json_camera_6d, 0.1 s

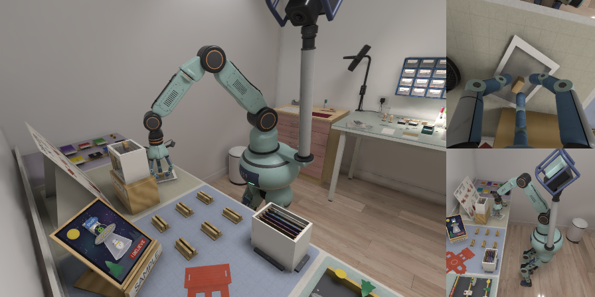R -284 115 1015, 3 92 40, 42 35 -84, 35, tips 0 -26 147, 22 12 146, -22 13 146. Base. Camera 534, -3 -92 -40
{"arm": {"position": [-0.284, 0.115, 1.015], "rotation": [0.909, -0.192, 0.371, 0.417, 0.352, -0.838], "gripper": 0.035, "thumb": [0.000, -0.026, 0.147], "index": [0.022, 0.012, 0.146], "middle": [-0.022, 0.013, 0.146]}, "base": [0.000, 0.000, 0.000]}

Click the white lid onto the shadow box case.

{"arm": {"position": [-0.285, 0.116, 1.014], "rotation": [0.927, -0.187, 0.325, 0.373, 0.362, -0.855], "gripper": 0.027, "thumb": [0.000, -0.021, 0.145], "index": [0.017, 0.010, 0.145], "middle": [-0.018, 0.010, 0.145]}, "base": [0.000, 0.000, 0.000]}
